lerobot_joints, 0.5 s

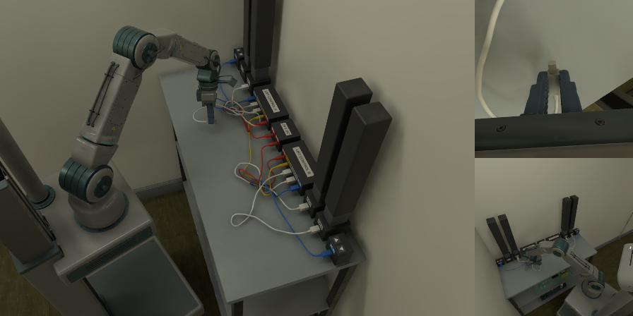R joints -24 43 -6 91 -11 64 62, 549 126 63, -19 -31 -93, -56 -74 37, 13. Torso joints 545. Base. Camera -1 -788 1168, 37 50 -78, 81 -59 0
{"j1.pos": -24.0, "j2.pos": 43.4, "j3.pos": -5.5, "j4.pos": 90.6, "j5.pos": -10.7, "j6.pos": 63.5, "j7.pos": 62.3, "grip.pos": 12, "t1.pos": 544.9, "forward.pos": 0.0, "left.pos": 0.0, "turn_left.pos": 0.0}

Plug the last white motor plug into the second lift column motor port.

{"j1.pos": -39.4, "j2.pos": 50.1, "j3.pos": -3.3, "j4.pos": 83.5, "j5.pos": -33.2, "j6.pos": 65.1, "j7.pos": 44.8, "grip.pos": 0, "t1.pos": 544.9, "forward.pos": 0.0, "left.pos": 0.0, "turn_left.pos": 0.0}
